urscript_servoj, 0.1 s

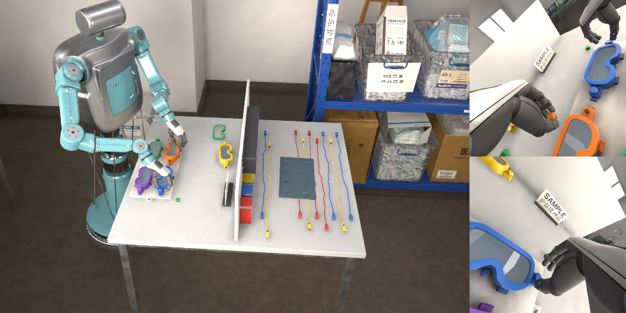R joints 48 48 -71 93 28 -53 47, 514 -277 54, -1 -13 -99, 99 14 -3, 29, tips 15 25 125, 21 69 126, 4 69 125. L joints 27 3 -52 99 -6 -85 46, 438 -14 92, 0 0 -100, -99 12 0, 12, tips 15 -32 124, 21 -59 125, 4 -59 125. Torso joints 388. Base. Camera 1545 -1636 1483, -35 72 -60, 90 44 1
servoj([0.8432, 0.8408, -1.2378, 1.6269, 0.4862, -0.9329, 0.8231]) # right
rq_move(177) # right
set_thumb([0.015, 0.025, 0.125]) # right
set_index([0.021, 0.069, 0.126]) # right
set_middle([0.004, 0.069, 0.125]) # right
servoj([0.4764, 0.0578, -0.9156, 1.7313, -0.1087, -1.4830, 0.8098]) # left
rq_move(224) # left
set_thumb([0.015, -0.032, 0.124]) # left
set_index([0.021, -0.059, 0.125]) # left
set_middle([0.004, -0.059, 0.125]) # left
set_torso([0.388])
set_base([0.000, 0.000, 0.0000])

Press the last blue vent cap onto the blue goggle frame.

servoj([0.8877, 0.8244, -1.2284, 1.4992, 0.7107, -0.8365, 0.6830]) # right
rq_move(176) # right
set_thumb([0.015, 0.024, 0.125]) # right
rq_move(255) # left
set_thumb([0.015, -0.039, 0.122]) # left
set_index([0.021, -0.055, 0.124]) # left
set_middle([0.004, -0.056, 0.124]) # left
